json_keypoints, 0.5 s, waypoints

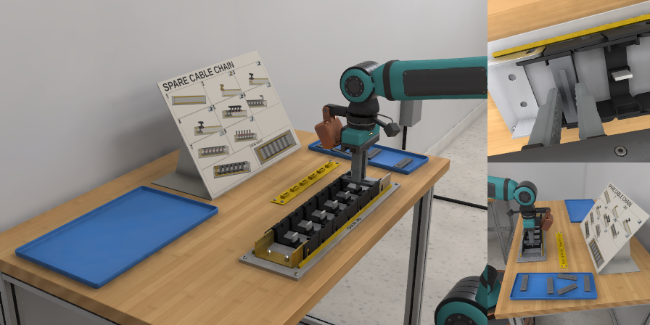R 357 55 905, 0 0 -100, -24 97 0, 16. Camera -521 1189 1504, 70 -61 -37, -67 -75 -2
{"arm": {"points": [356.9, 55.2, 1024.6, 361.2, 37.7, 904.6, 352.6, 72.6, 904.6]}}

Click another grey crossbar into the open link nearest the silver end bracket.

{"arm": {"points": [367.6, 44.0, 1043.8, 371.7, 26.5, 923.8, 363.4, 61.4, 923.8]}}
